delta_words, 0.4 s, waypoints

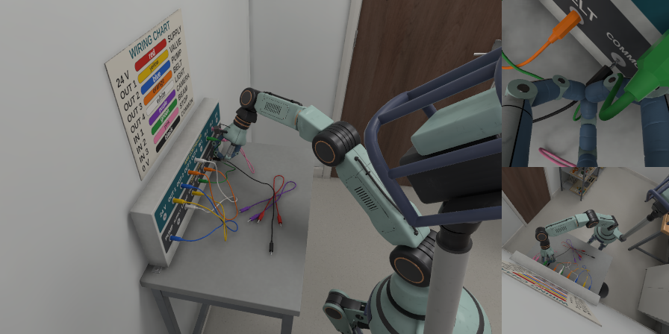R -121 755 944, -48 84 -24, -14 20 97, 1, tips 0 -7 134, 8 4 129, -6 8 134. Base. Camera 829, -1 64 77, 100 2 0

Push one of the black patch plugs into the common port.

R left 6 away 1 tipleft 1 close 1t500506496i499500500m507491493 B500500500
